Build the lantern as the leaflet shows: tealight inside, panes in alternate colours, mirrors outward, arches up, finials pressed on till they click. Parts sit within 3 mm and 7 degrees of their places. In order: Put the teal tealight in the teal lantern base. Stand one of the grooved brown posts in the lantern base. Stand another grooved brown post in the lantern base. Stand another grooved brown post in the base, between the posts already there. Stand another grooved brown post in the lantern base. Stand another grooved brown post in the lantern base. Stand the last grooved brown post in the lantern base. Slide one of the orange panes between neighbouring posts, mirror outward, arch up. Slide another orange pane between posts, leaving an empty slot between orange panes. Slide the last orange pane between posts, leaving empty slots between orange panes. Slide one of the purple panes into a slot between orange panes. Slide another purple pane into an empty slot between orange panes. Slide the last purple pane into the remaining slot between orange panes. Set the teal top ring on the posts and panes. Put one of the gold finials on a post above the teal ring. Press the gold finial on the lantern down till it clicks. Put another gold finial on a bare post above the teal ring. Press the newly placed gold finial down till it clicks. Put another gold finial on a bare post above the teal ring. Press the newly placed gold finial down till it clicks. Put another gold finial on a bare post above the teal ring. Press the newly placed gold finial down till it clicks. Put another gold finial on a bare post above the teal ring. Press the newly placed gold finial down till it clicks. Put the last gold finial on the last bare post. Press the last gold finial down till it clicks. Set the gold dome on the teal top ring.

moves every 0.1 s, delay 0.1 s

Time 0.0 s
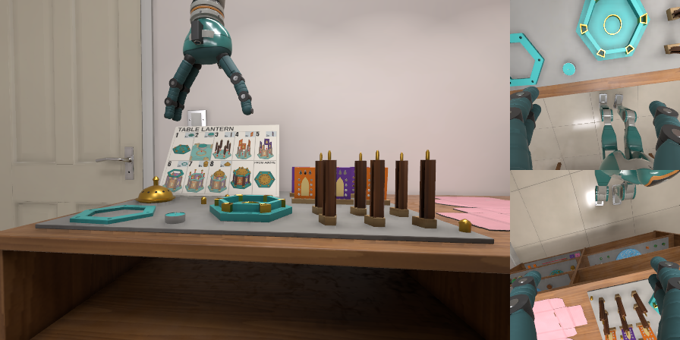C501 R556444271501600499405501530126t500425646i512574647m488574647e600413217 L478473351500600500596500471126t500575645i512426647m488426647e420429305 E517502

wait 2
R501499499
R502498498501501500500
R504497498
R505496497502502500500e502499492
R507494495502503501500e502499488
R508493494502503501500e504500487
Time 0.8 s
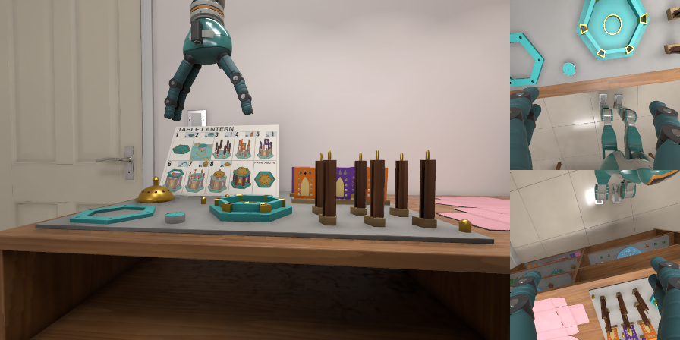C501 R558442269500600502405500532126t500425646i512574647m488574647e601412214 L478473351500600500596500471126t500575645i512426647m488426647e420429305 E517502

R509493493503504501500e505500486
R510492492504504501500e505501484
R512492491504504502500e506502483
R513491490504505502500e507503482
R513491488504505503500e508504481
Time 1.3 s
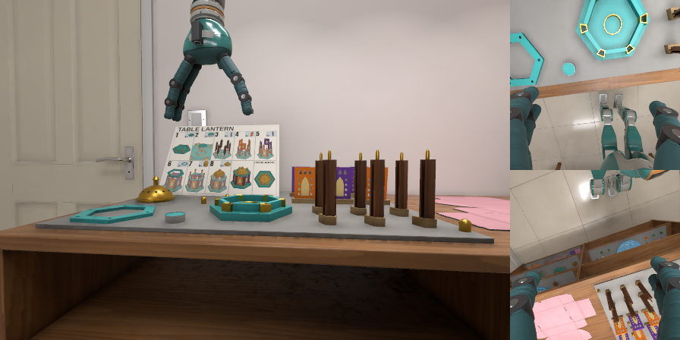C501 R563438265498600509408494539126t500425646i512574647m488574647e605413205 L478473351500600500596500471126t500575645i512426647m488426647e420429305 E517502

R513492487504504504500e508506481
R514492487504504504500e509507480
R515492486504505504500e510509480
R515493486505504505500e511511480
R515494486505504506500e512514481
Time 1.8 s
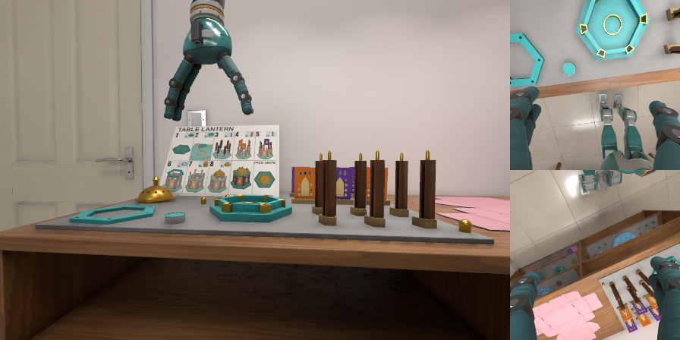C501 R571433258491598517413484546126t500425646i512574647m488574647e610418194 L478473351500600500596500471126t500575645i512426647m488426647e420429305 E517502

R514496486504503507500e512515483
R513497486504502507500e513516485
R512498487504501508500e513517487
R511499488503500508500e513519489
R509501489503499508500e514520493
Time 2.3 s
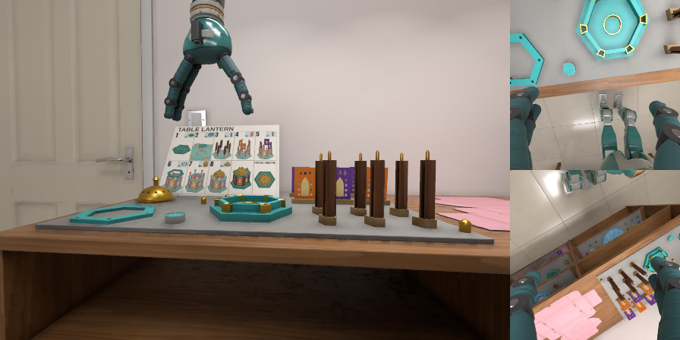C501 R578431251478594526418467547126t500425646i512574647m488574647e618428186 L478473351500600500596500471126t500575645i512426647m488426647e420429305 E517502

R507502491503499509500e514521496
R505502493502497509500e514521499
R503503494502496508500e513520504
R501503496502495507500e512519506
R498504497501493507500e512518510
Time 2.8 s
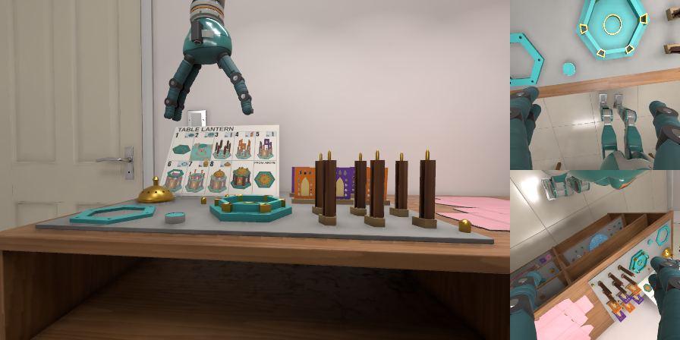C501 R580432247461587530423452541126t500425646i512574647m488574647e626439187 L478473351500600500596500471126t500575645i512426647m488426647e420429306 E517502

R495503498501492507500e511515513
R493502499500492506500e510513517
R491502500500491504500e508511519
R489502501500490503500e506508521
R486501501499490502500e505506523
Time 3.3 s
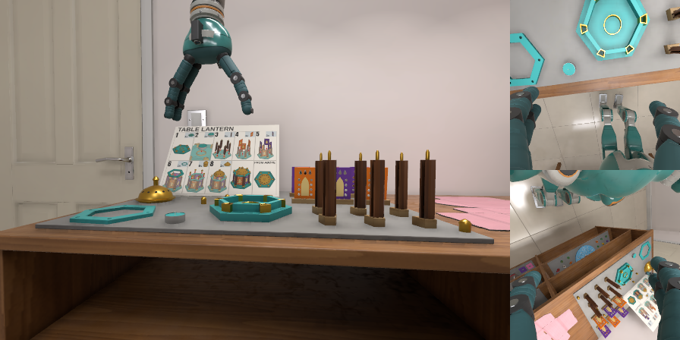C501 R577434246448582523423443529126t500425646i512574647m488574647e630446196 L478473351500600500596500471126t500575645i512426647m488426647e420429305 E517501

R484500501499489501500e503502525
R483502507499489500500e501499528
R484511522498490498500e500500534
R486520537498492495500e498500539
R485526543498493493500e495498539
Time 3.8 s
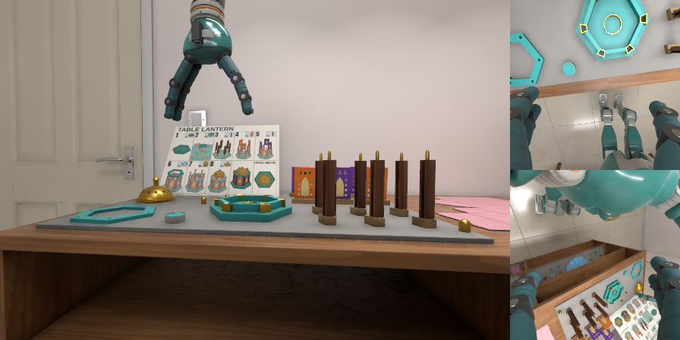C501 R568437252446583510418445515126t500425646i512574647m488574647e631447214 L478473351500600500596500471126t500575645i512426647m488426647e420429306 E517502

R483527541499493492500e493498537
R482527536500493492500e491496533
R481528532500493491500e489495532
R480527529500492490500e487493531
R481527526501492489500e486492528
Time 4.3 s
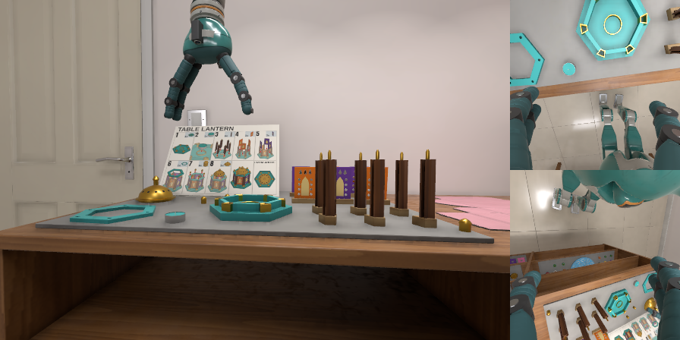C501 R559452272459591501409459504126t500425646i512574647m488574647e625444234 L478473351500600500596500471126t500575645i512426647m488426647e420429305 E517502

R482526522501493489500e485492526
R484525519501493489500e485492523
R485523517502493489500e485491520
R487520514502494490500e485490517
R489519512502494490500e486491515
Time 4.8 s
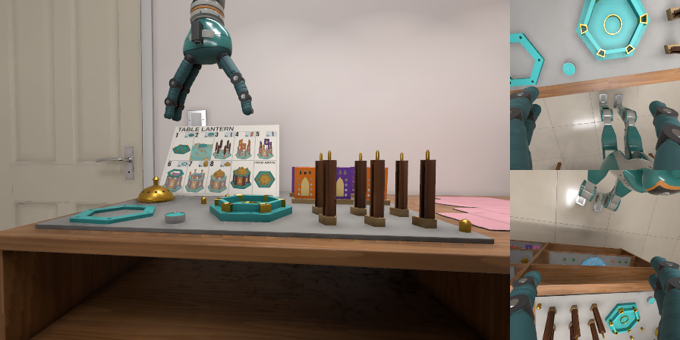C501 R550466283480598498403480489126t500425646i512574647m488574647e617439246 L478473351500600500596500471126t500575645i512426647m488426647e421429305 E517502

R491517510502494491500e487492513
R493515509501495492500e488493511
R494513507501496493500e489495510
R495510505501496495500e492496507
R497508504501497496500e493497506
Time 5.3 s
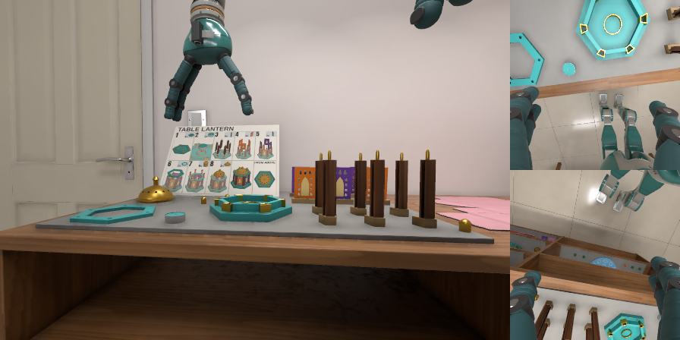C501 R546474288495600499402495480126t500425646i512574647m488574647e610436252 L478473351500600500596500471126t500575645i512426647m488426647e421429305 E517502

R498506503501498496500e494496504
R498504502
R499501502
hold
hold
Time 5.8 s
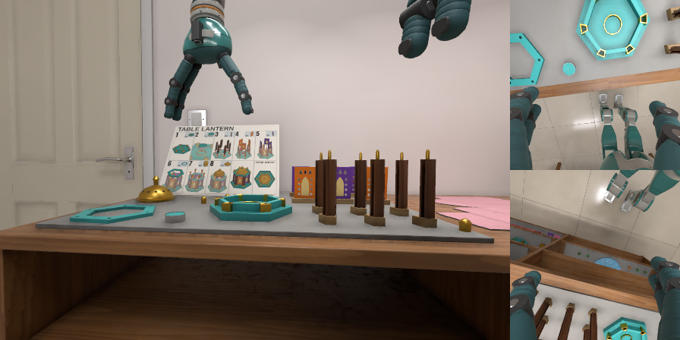C501 R546477290500600500403500477126t500425646i512574647m488574647e609435254 L478473351500600500596500471126t500575645i512426647m488426647e421429305 E517502

hold
B501499502
B503497510
B507493522
B512489534
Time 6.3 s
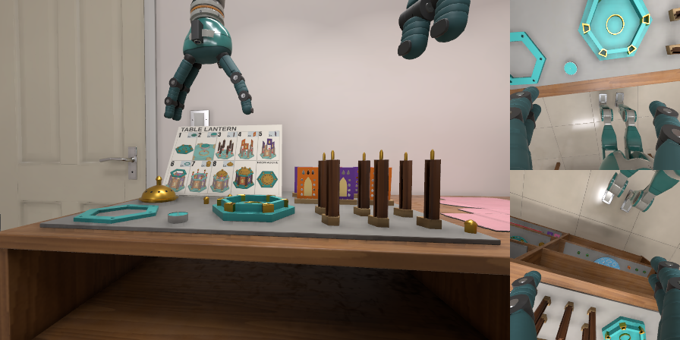C501 R546476290500600500403500477126t500425646i512574647m488574647e609435254 L478473351500600500596500471126t500575645i512426647m488426647e421429306 E517502

B515485545
B519482554
B522480562
R500500500 B524479569
B525477573
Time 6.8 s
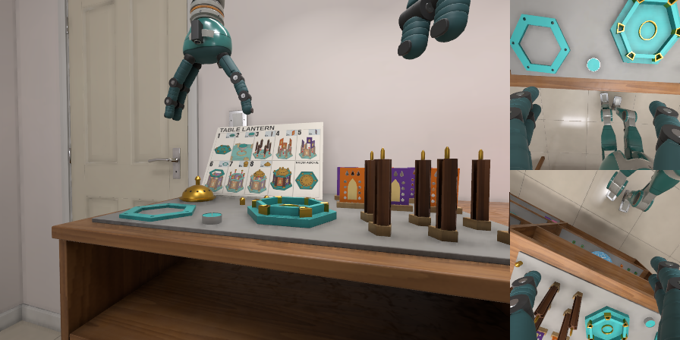C501 R546477290499600500403499477126t500425646i512574647m488574647e608435254 L478473351500600500596500471126t500575645i512426647m488426647e420429306 E517502

B526476576
B526477575
B526477573
B525478571
B522480565
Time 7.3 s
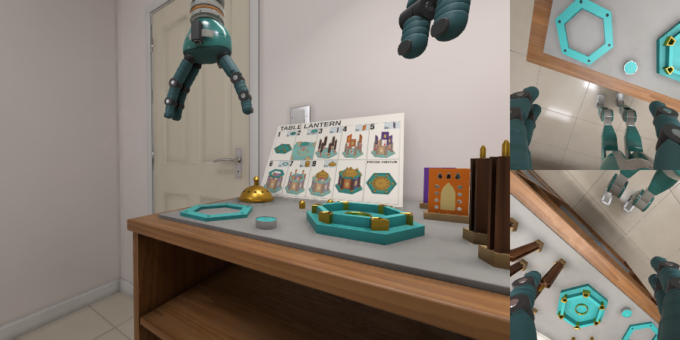C501 R546477290499600500403499477126t500425646i512574647m488574647e608435253 L478473351500600500596500471126t500575645i512426647m488426647e420429305 E517502

B520482558
B517484550
B513487540
B509491528
B505495515
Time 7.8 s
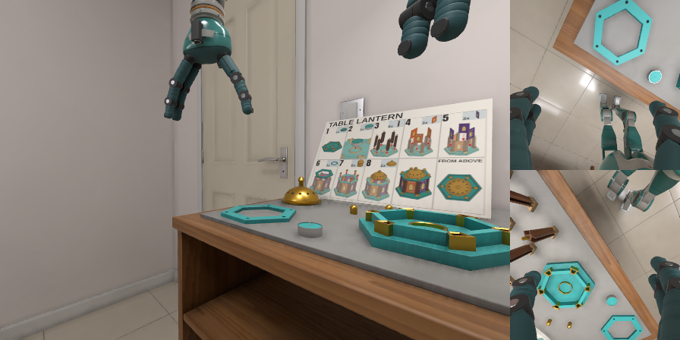C501 R546477290499600500403499477126t500425646i512574647m488574647e608435253 L478473351500600500596500471126t500575645i512426647m488426647e420429305 E517502

hold
hold
hold
hold
hold
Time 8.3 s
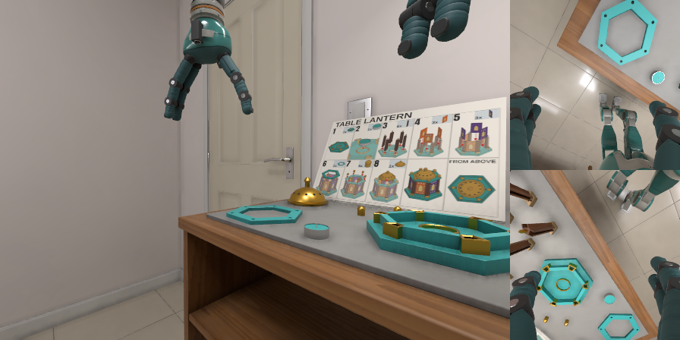C501 R545477290500600500403499477126t500425646i512574647m488574647e609435254 L478473351500600500596500471126t500575645i512426647m488426647e420429305 E517502

E495500
E474499
E443498
E410497
E388496
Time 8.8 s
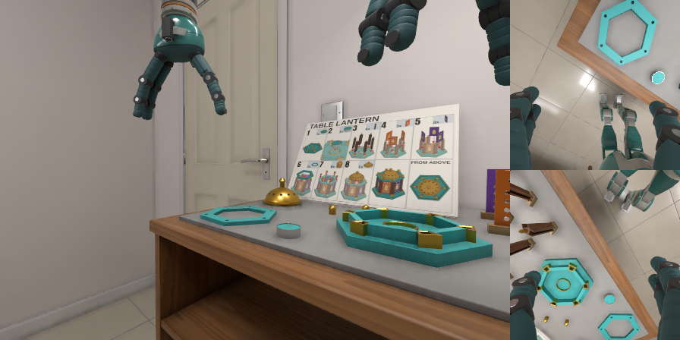C501 R532477298500600500409499458126t500425646i512574647m488574647e601435274 L454473344500600500599500490126t500575645i512426647m488426647e407429288 E506501

E382496
E394496
E423497
hold
hold
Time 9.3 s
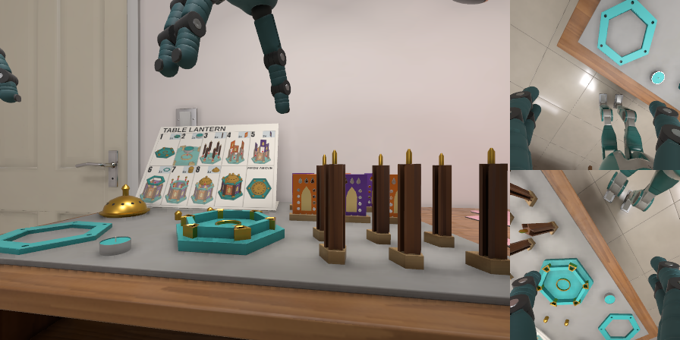C500 R494477305500600499441499419126t500425646i512574647m488574647e565436318 L403474307500600500592500540126t500575645i512426647m488426647e388429235 E477500

hold
hold
hold
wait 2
R495501502t500507500i500493500m500493500 L500497492t500492500i500508500m500508500
R490504504t500512500i500488500m500488500 L500495482t500488500i500512500m500512500
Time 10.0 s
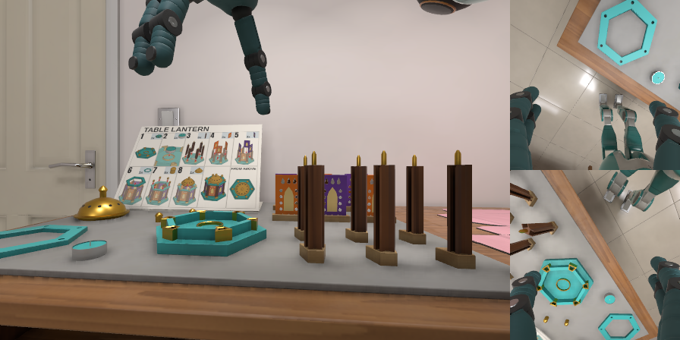C500 R491477305500600500443499418126t500426646i512572647m488572647e562436319 L401473304500600500591500542126t500574646i512428647m488428647e388429232 E475500

R483509507500499500500t500511500i500489500m500489500 L500494470t500489500i500511500m500511500
R477515510t500509499i500490499m500490499 L501495459t500491500i500511500m500511500
R473519512500499500500t500507500i500489500m500489500 L501494452t500493500i500511500m500511500
R470521513500499501500t500506500i500489500m500489500 L501494449t500494500i500511500m500511500
R469522514499499501500t500506500i500488500m500488500 L501495449t500494500i500511500m500511500e489504457
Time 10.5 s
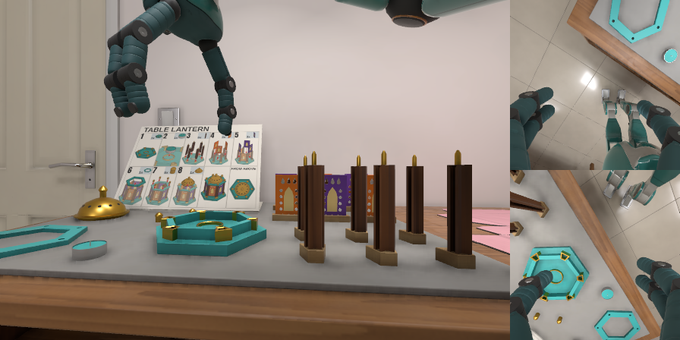C500 R478486310500600499444499417095t500442646i512554647m488554647e551440322 L402470281500600501591500542095t500558646i512446647m488446647e380430212 E475500

R469522514t500507500i500489500m500489500 L501494449t500494500i500511500m500511500
R468522514500499501500t500507500i500489500m500489500 L501494449t500493500i500511500m500511500
R468522514t500508500i500489500m500489500 L500495449t500492500i500511500m500511500
R469522514500499501500t500508500i500495500m500495500 L501495451t500491500i500512500m500512500
R469521514500498501500t500509500i500495500m500495500 L501497456t500491500i500512500m500512500
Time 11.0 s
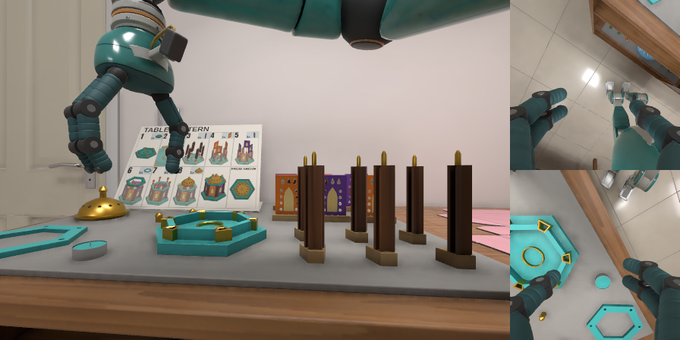C500 R461498318499600498446497416070t500452646i512539647m488539647e536448322 L402468254499600501591500542069t500548646i512462647m488462647e376437189 E475500

R469522514t500509500 L501504470t500491500i500512500m500512500
R470522513500499500500t500504500i500499500m500499500 L500510484t500491500i500506500m500506500
R475522511t500506499i500493499m500493499 L500508494t500489500i500505500m500505500
R481522509t500503500i500499500m500499500 Lt500488500
R490520505t500508499i500494499m500494499 L500500500t500497499i500504499m500504499
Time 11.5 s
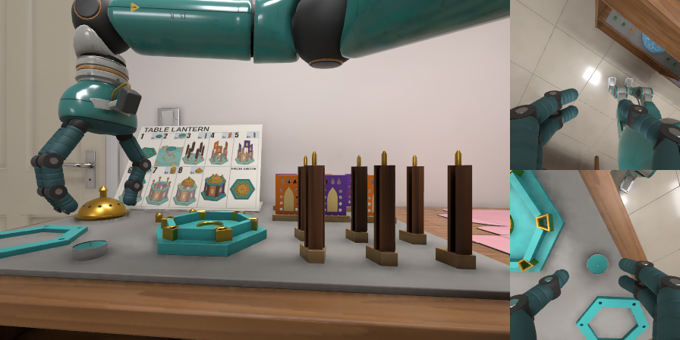C500 R446510325499600497447497415055t500462645i512534646m488534646e521455319 L402470245500600500591500542043t500533646i512473647m488473647e375442182 E475500

R497515501t500501500i500502500m500502500 Lt500489497i500510497m500510497
R500508500 Lt500496499i500502499m500502499
R501503500500499501500 Lt500488498i500506499m500506499
Lt500501501i500495501m500495501
Lt500502501
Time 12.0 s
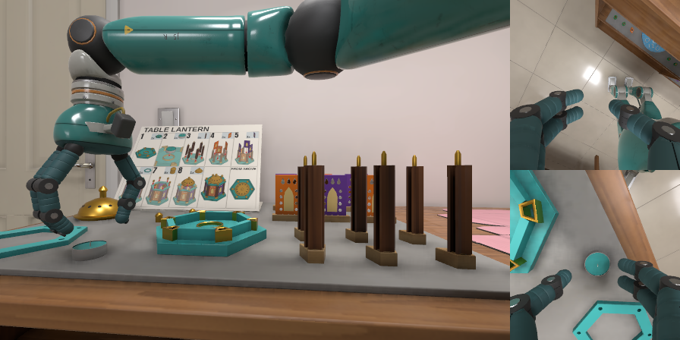C500 R446514325498600497448497415055t500463645i512535646m488535646e521458320 L402470245500600500591500542027t500523644i512479645m488479645e375442182 E475500

R500501499t500503500i500498500m500498500 Li500495501m500495501
R499507498501501500500t500506500i500496500m500496500
R499513497t500503500i500498500m500498500
R499516498t500507499i500494500m500494500
R500516500t500499500i500500501m500500501
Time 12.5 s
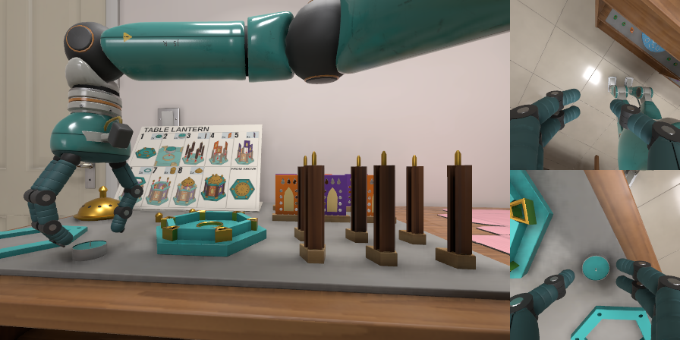C500 R445519324498600498447497415048t500467645i512533646m488533646e521460320 L402470245500600500591500542035t500527645i512475646m488475646e375442182 E475500

R500510500i500501500m500501500
Ri500502500m500502500
R500500499
hold
Rt500504500i500496500m500496500
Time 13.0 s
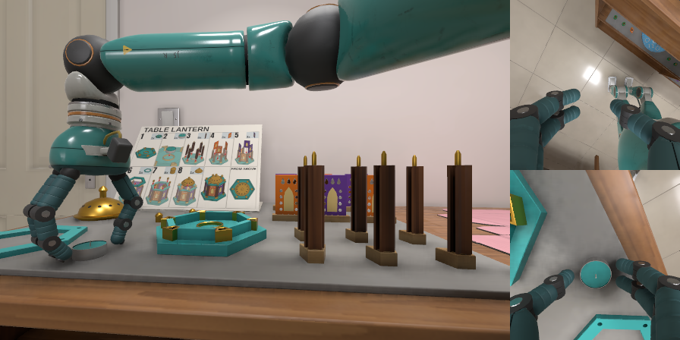C500 R445521324498600498447497415050t500466645i512533647m488533647e521461320 L402470245500600500591500542035t500527645i512475646m488475646e375442182 E475500

Rt500512500i500488500m500488500
Ri500488500m500488500
Rt500502500i500498500m500498500
Rt500505499i500496499m500496499
Rt500508497i500494498m500494498
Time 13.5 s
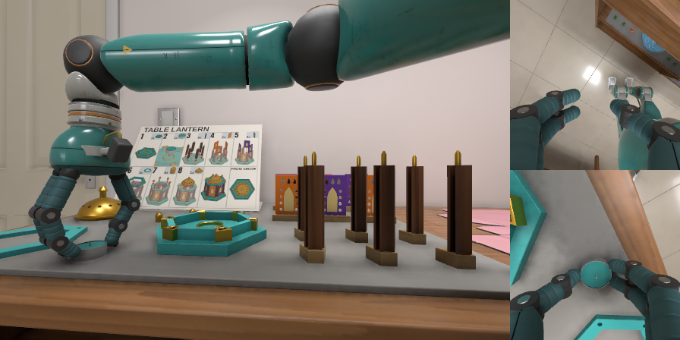C500 R445521324498600498447497415034t500474646i512525647m488525647e521461320 L402470245500600500591500542035t500527645i512475646m488475646e375442182 E475500

R500498500
R500489500t500509497i500493498m500492498
R502480502t500508498
R512474508
R525474515
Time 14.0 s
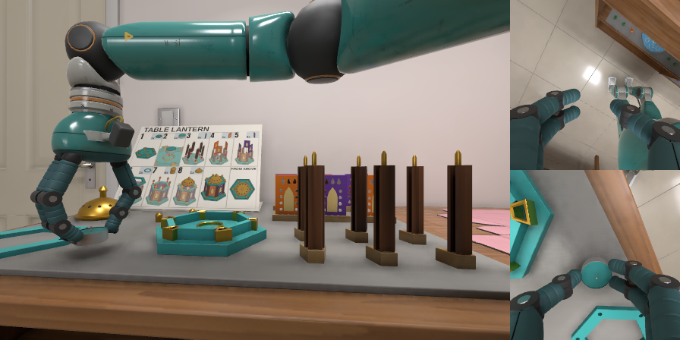C500 R447514326498600498447497415030t500476645i512523646m488524646e523457321 L402470245500600500591500542035t500527645i512475646m488475646e375442182 E475500

R537480521
R545489525
R547493527
R546494526
R544499525
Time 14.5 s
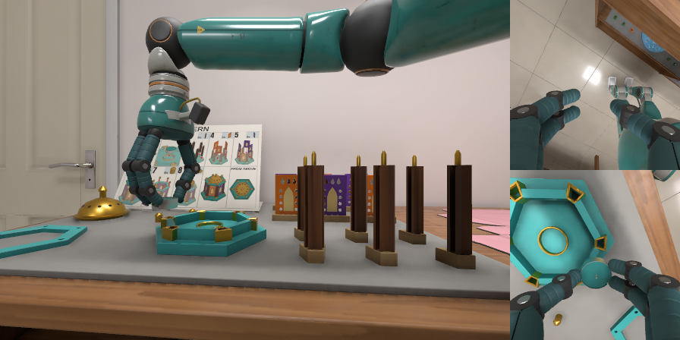C500 R471507339498600498447497415030t500476645i512523646m488524646e545454326 L402470245500600500591500542035t500527645i512475646m488475646e375442182 E475500

R539506522500499499500
R524514514
R508519504
R500515500
R499508500
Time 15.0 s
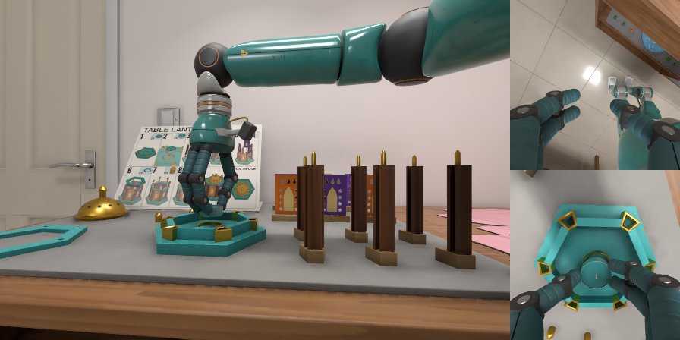C500 R482514345498600498448497415030t500476645i512523646m488524646e555458327 L402470245500600500591500542035t500527645i512475646m488475646e375442182 E475500

hold
hold
hold
hold
R499502499500500501500
R499504499500500502500
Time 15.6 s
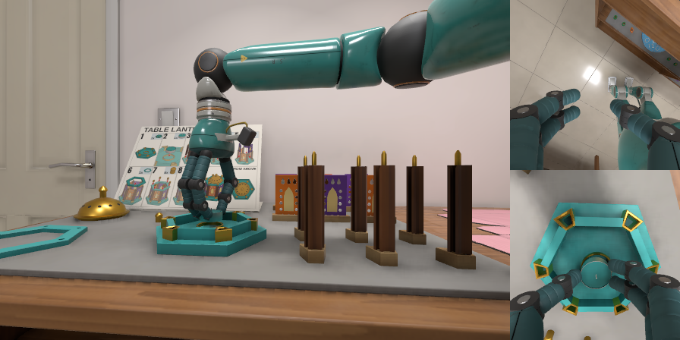C500 R481515345498600498448497415030t500476645i512523646m488524646e555458327 L402470245500600500591500542035t500527645i512475646m488475646e375442182 E475500

R499505499e502500500
R499505500e500500500
R500505500e501501500
R500505500e501501500
R500503500
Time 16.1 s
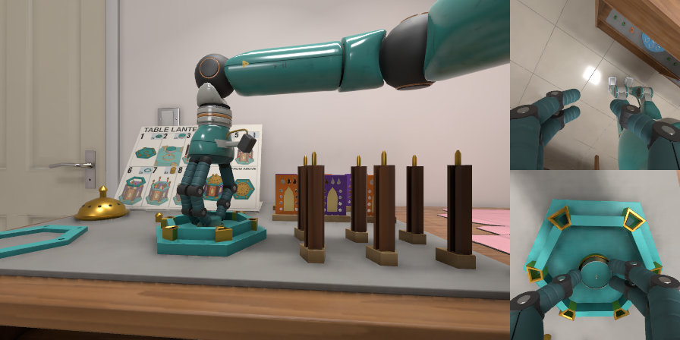C500 R481517345497600498448497415030t500476645i512523646m488524646e555458327 L402470245500600500591500542035t500527645i512475646m488475646e375442182 E475500

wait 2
Rt500506498i500495499m500494498
Rt500502500i500498500m500498500
Rt500499500i500501500m500501500
Rt500498500i500502500m500502500
Rt500497500i500503500m500503500
Rt500496500i500504500m500504500
Rt500495500i500505500m500505500
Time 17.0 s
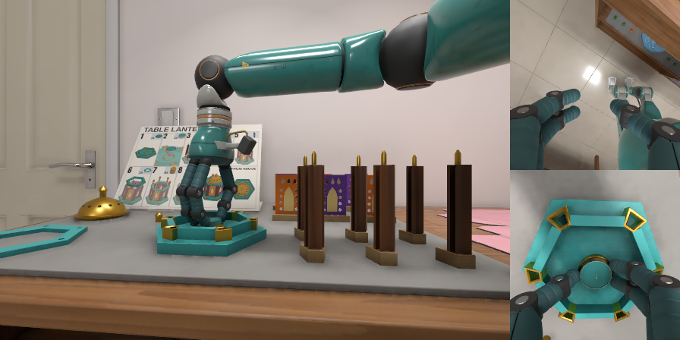C500 R481517345497600498448496415037t500472645i512526646m488527647e555459327 L402470245500600500591500542035t500527645i512475646m488475646e375442182 E475500

hold
Rt500497500i500503500
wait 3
R500499500
hold
R500498500
